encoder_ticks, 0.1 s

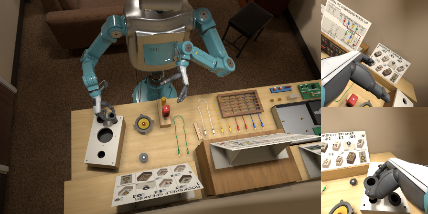R joints 1 39 16 124 48 -70 57, 464 -333 1076, 34 60 -73, 87 -50 -1, 26, tips 15 18 124, 14 74 125, 6 45 63. L joints 76 20 -56 130 30 -104 147, 464 -7 1281, 47 -78 -42, -77 -59 24, 96, tips 15 12 123, 21 -106 124, 4 -106 125. Torso joints 401. Base. Camera 922 -166 2238, -37 9 -92, 15 99 4
2063,2493,2235,3463,2595,1256,2701,26,15,18,124,14,74,125,6,45,63,2914,2273,1407,3527,2389,867,3722,96,15,12,123,21,-106,124,4,-106,125,401,0,0,2048

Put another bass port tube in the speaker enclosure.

2054,2488,2236,3462,2591,1267,2694,11,16,38,120,17,54,120,7,45,63,2914,2273,1407,3527,2389,867,3722,96,15,12,123,21,-106,124,4,-106,125,401,0,0,2048
